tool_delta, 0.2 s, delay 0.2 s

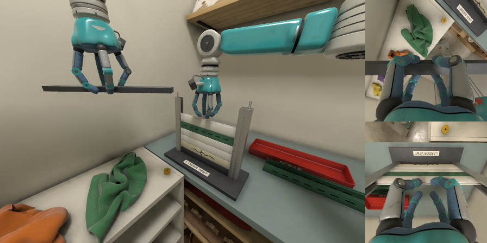R 85 132 423, -1 100 0, -5 0 100, 28, tips 0 -21 123, 21 0 123, 0 20 123, -20 0 123. L -177 29 297, 1 100 1, 79 -1 61, 36, tips 0 25 122, 25 0 122, 0 -25 122, -24 0 122. Base. Head -12 21. Camera 366, 0 36 93, 100 0 0

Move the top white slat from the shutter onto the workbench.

R500501532500500501491t500505500i495500500m500494500r505500500 L500500499500500500485t500480490i472505485m498527485r530504483 B500500500
